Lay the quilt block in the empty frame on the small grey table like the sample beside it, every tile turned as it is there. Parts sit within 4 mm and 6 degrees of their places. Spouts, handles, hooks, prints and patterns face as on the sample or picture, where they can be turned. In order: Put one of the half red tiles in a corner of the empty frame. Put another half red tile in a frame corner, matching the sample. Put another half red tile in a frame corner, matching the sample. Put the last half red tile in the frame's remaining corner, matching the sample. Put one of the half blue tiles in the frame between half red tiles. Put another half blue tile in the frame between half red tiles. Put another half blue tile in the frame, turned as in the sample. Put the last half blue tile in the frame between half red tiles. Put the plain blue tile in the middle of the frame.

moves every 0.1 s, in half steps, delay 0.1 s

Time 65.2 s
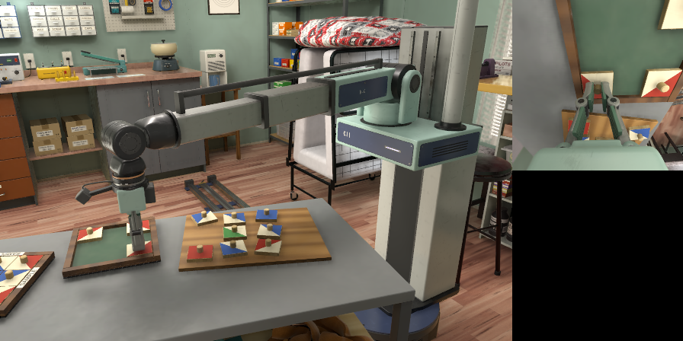C520 R434608442500600500469500595012e454550457

R500496500
R500492500
R502484499
R504474500
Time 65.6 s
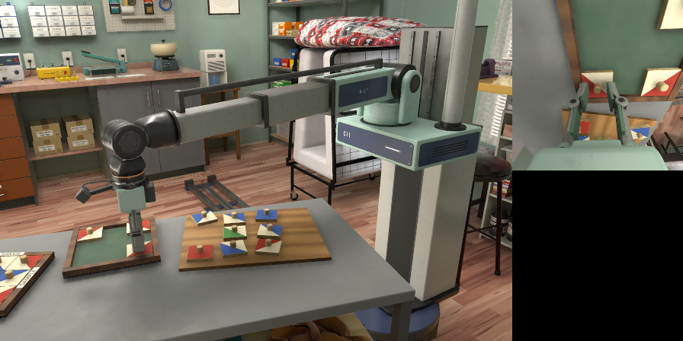C520 R434607442500600500469500595031e454549457

R513468500500502500500
R528466501500506500500
R555472501500510500500
R582480503502516499500
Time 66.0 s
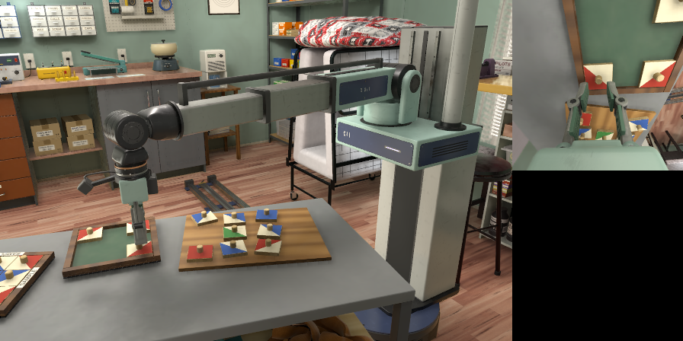C520 R438601442500600500472500596031e458545458

R612488503502522499500
R632492504500526500500
R649496506500530500500
R656498505500530500500
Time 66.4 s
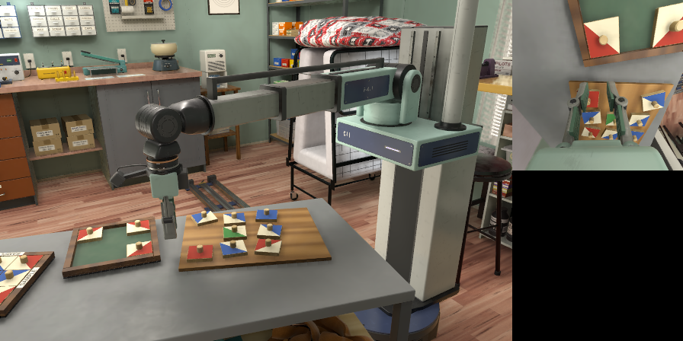C520 R459600442500600500486500599031e478543459

R658500506500532500500
R656500505500530500500
R654500506499530498500
R644500505499528498500
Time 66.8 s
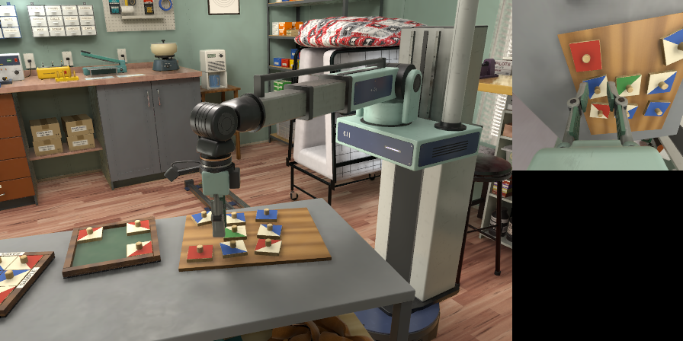C520 R486600443499600500504500600031e502543462

R619504504499524498500
R591506502500518500500
R557512502500512500500
R532512501
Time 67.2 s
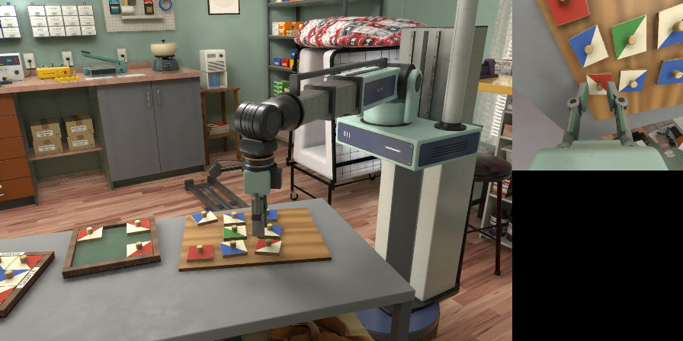C520 R503601444499600500516500599031e518544464

R514512502
R504508500
R502504499501500497500
hold
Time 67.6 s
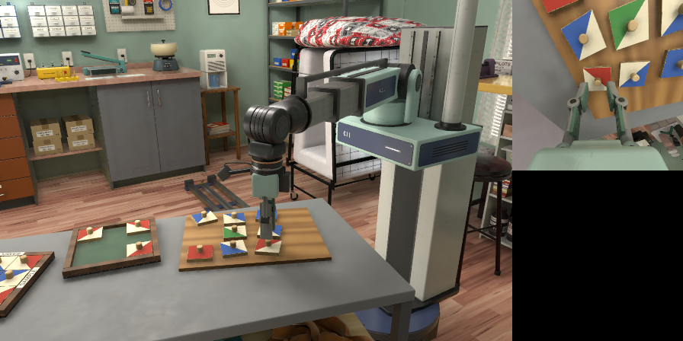C520 R505602444499600500517500599031e520545464

hold
R500500500500500500500
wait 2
R500512500
R500524500
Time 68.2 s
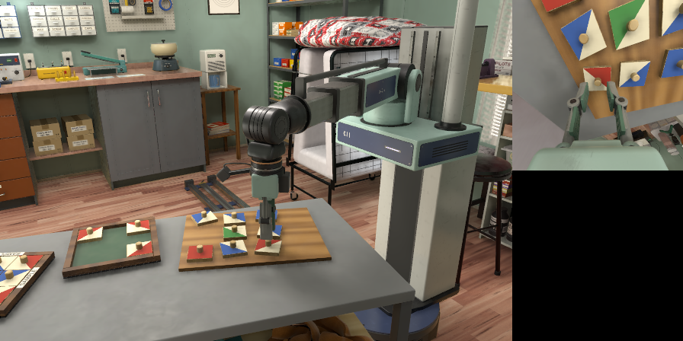C520 R505602444500600500517500599031e520545464

R500534500
R500532500
R500524500
R500514500500500500469
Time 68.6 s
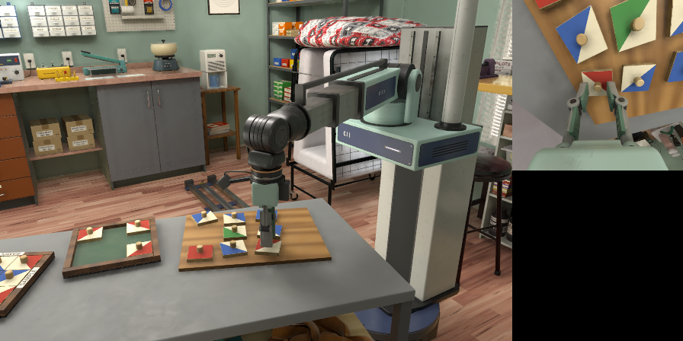C520 R505608444500600500517500599031e520550464

R500508500
hold
hold
hold
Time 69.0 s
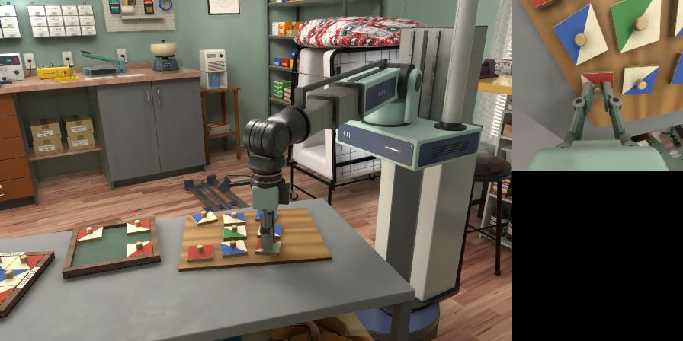C520 R505609444500600500517500599012e520551464

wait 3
R500494500
R500488500
R498476501
R496468500500496500500
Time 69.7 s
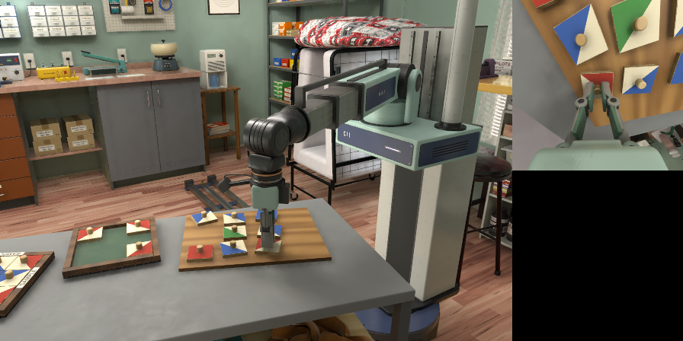C520 R505608444500600500517500599012e520549464

R486462498500490500500
R471462497500482500500
R445468494500468500500
R419476492500452500500
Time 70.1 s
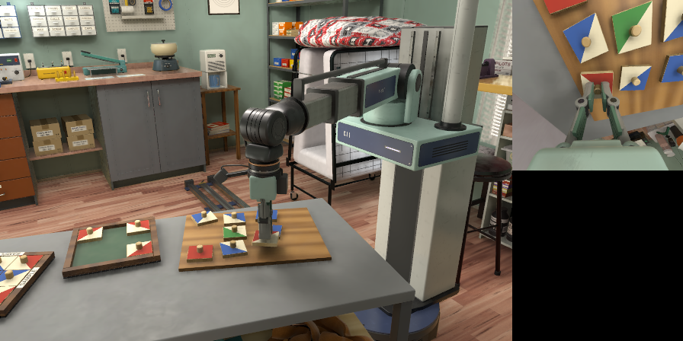C520 R503602444500600500512500599012e518545463

R390484487500434500500
R368490485500420500500
R352496484500410500500
R346498485500406500500
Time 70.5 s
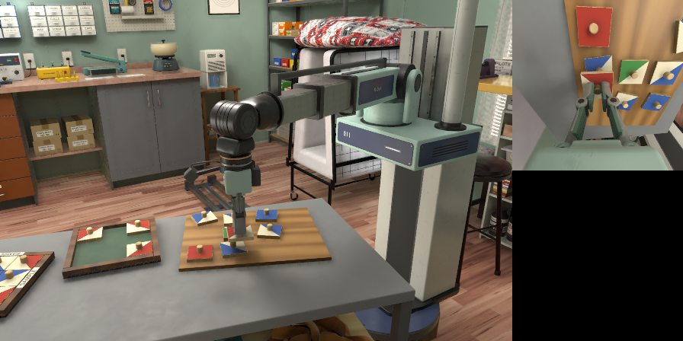C520 R484599441500600500472500596012e497542460

R343500484498404501500
R343500484498404501500
R343500484499402503500
R343500484501402502500
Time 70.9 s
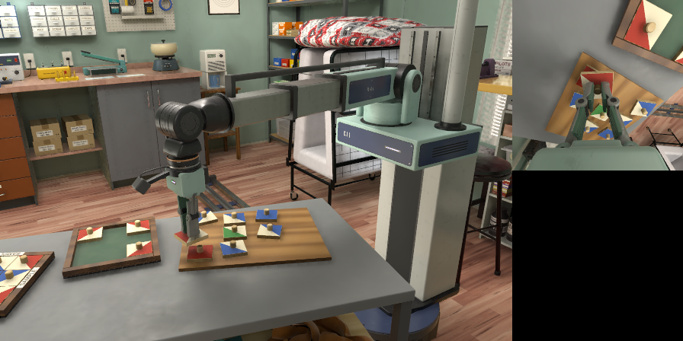C520 R461599439501600500431501572012e478542457

R343500484501402502500
R343500484500404500500
R350500483498406501500
R359500485498412501500
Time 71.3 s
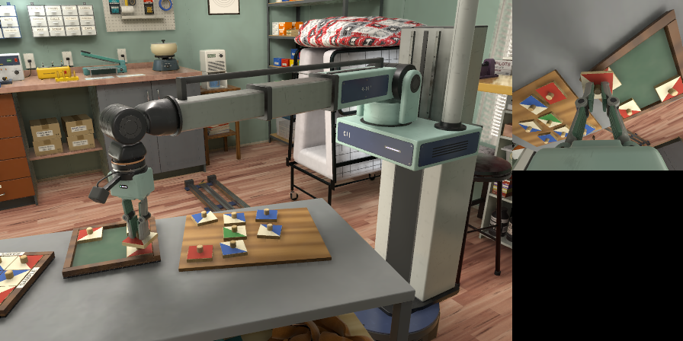C520 R434599436500600500403500524012e453542452

R383504486498426501500
R408508491501442502500
R443512494501464502500
R468514499501480502500
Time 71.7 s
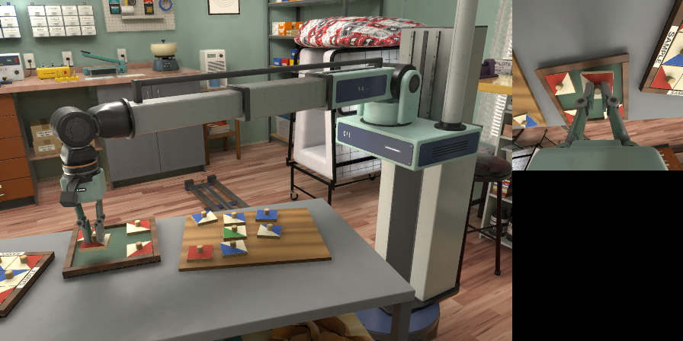C520 R411599434500600500403500475012e430543449

R487514500
R496510500500496500500
hold
hold
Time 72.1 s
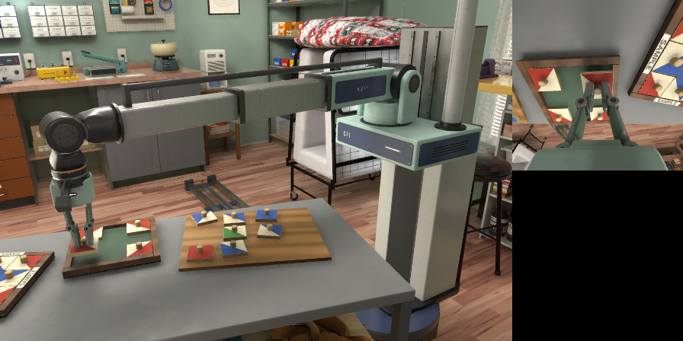C520 R409601434500600500405500470012e429544448

hold
hold
hold
R501500497
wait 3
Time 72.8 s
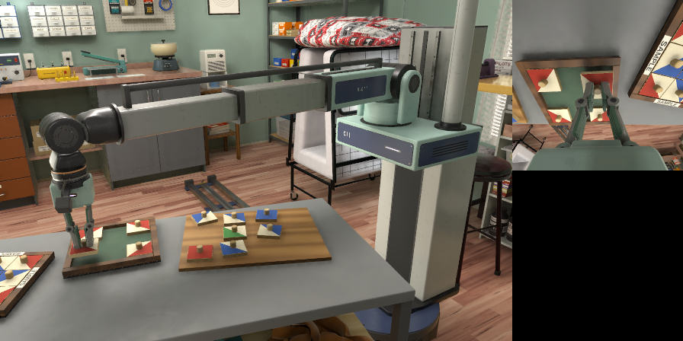C520 R409601434500600500405500470012e429545448

hold
R500510500
R500520500500502500500
R501528497
R501530497
R501524497
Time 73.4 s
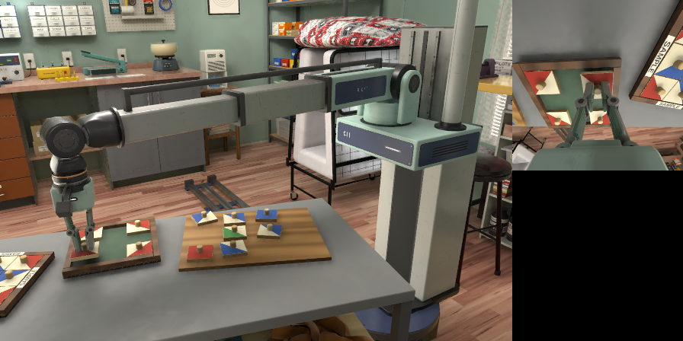C520 R409604433500600500405500470012e429547448

R499520498
R497512499
R498510496
hold
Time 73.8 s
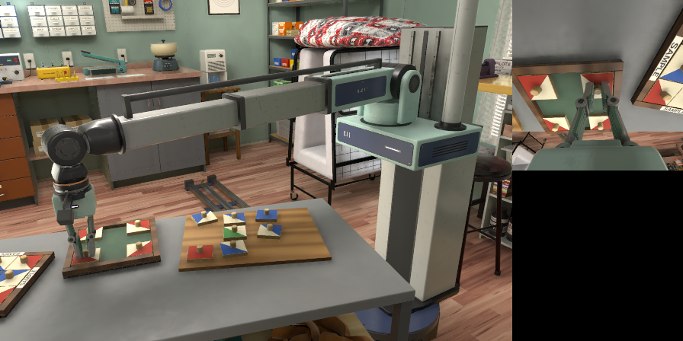C520 R409608433500600500404500470012e429551448

hold
R501500497500500500519
hold
R501498497
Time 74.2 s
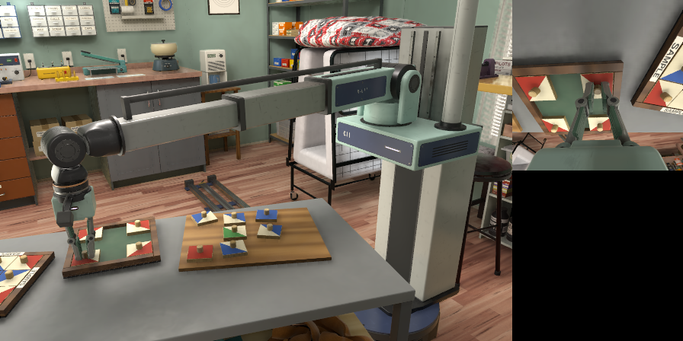C520 R409608433500600501404500470012e429551447

R500494500
R500482500
R503472501
R513464503
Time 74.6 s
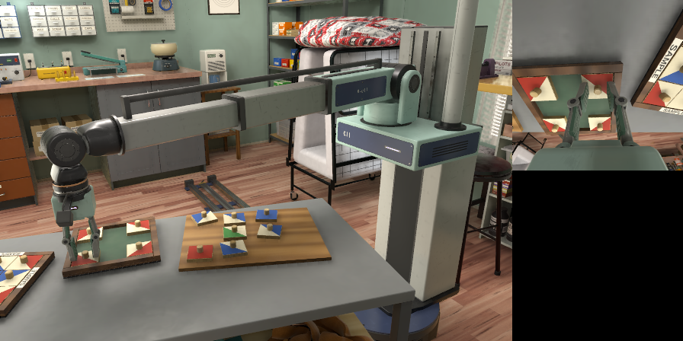C520 R409607433500600501404500470031e429549447

R527464504
R551470507
R575478511500502500500
R603488512
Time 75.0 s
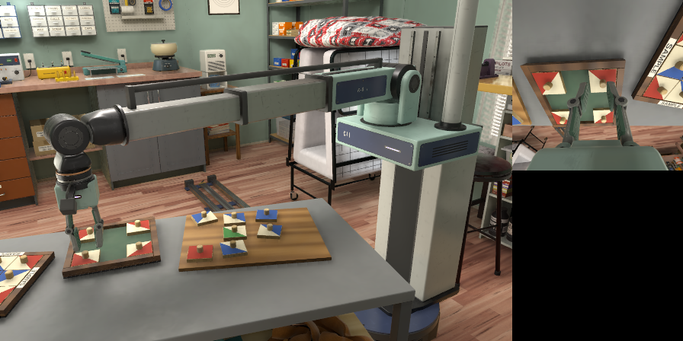C520 R414601433500600500404500470031e436544448

R623494516500504500500
R637496517
R642498519500504500500
R647498519499504498500
